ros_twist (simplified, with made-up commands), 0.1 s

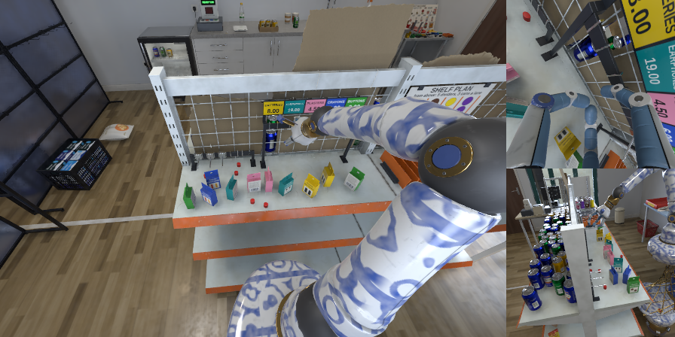R 604 -81 208, 69 2 -72, 39 -85 36, 16, tips 0 -10 133, 23 13 147, -9 6 132. Base. Camera 19 142 682, 68 -8 -73, -11 -99 0

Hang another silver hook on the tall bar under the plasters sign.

twist: {linear: {x: 0.001, y: 0.245, z: -0.057}, angular: {x: 0.01, y: 0.17, z: -0.05}}
gripper: {position: 0.015}
thumb: {thumb_x: 0.000, thumb_y: 0.000, thumb_z: 0.000}
index: {index_x: 0.000, index_y: 0.000, index_z: 0.000}
middle: {middle_x: 0.000, middle_y: 0.000, middle_z: 0.000}
cmd_vel: {linear: {x: 0.000, y: 0.000}, angular: {z: 0.00}}
